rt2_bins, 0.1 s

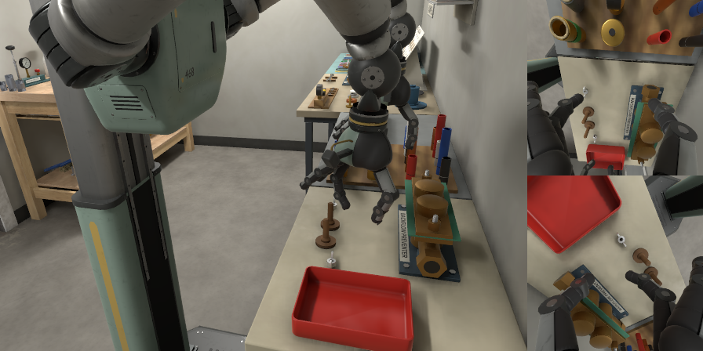R 451 -96 120, -6 3 -100, -87 48 6, 45, tips 0 -40 145, 23 102 129, 0 23 147, -23 103 129. L 485 162 153, -4 0 -100, 100 -1 -4, 97, tips 0 60 145, 23 -102 129, 0 -55 147, -23 -100 131. Base. Camera 483 -725 468, -28 86 -42, 96 28 -5

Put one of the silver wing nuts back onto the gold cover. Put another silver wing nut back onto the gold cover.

0 122 124 123 129 128 142 191 128 131 128 128 128 128 128 125 128 128 128 128 113 121 121 127 129 128 88 128 127 128 128 128 128 128 131 128 128 128 128 128 128 128
